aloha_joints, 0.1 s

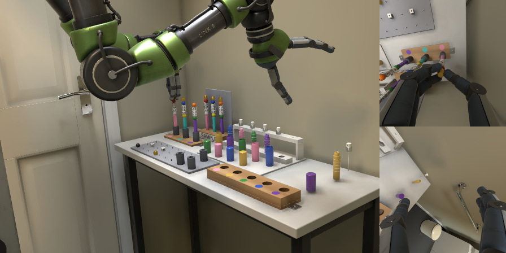R joints 16 2 118 9 -104 13, 578 -348 300, 78 -24 -58, 47 -39 79, 126, tips 0 -75 146, 12 74 147, -12 74 147. L joints 8 30 63 -37 -79 -109, 654 365 167, -1 -2 -100, 24 97 -2, 2, tips 0 10 145, 12 -10 146, -12 -8 146. Torso joints 779. Base. Camera -174 -952 416, 55 80 -24, 81 -58 -7
[0.142, 0.515, 1.106, -0.638, -1.372, -1.906, 0.02, 0.000, 0.010, 0.145, 0.012, -0.010, 0.146, -0.012, -0.008, 0.146, 0.282, 0.037, 2.055, 0.157, -1.812, 0.234, 1.00, 0.000, -0.075, 0.146, 0.012, 0.074, 0.147, -0.012, 0.074, 0.147, 0.779, 0.000, 0.000, 0.000]

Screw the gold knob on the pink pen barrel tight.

[0.195, 0.406, 1.276, -0.336, -1.066, -2.590, 0.00, 0.000, 0.003, 0.142, 0.012, -0.004, 0.143, -0.012, -0.004, 0.144, 0.282, 0.038, 2.053, 0.156, -1.811, 0.234, 1.00, 0.000, -0.075, 0.146, 0.012, 0.074, 0.147, -0.012, 0.074, 0.147, 0.779, 0.000, 0.000, 0.000]
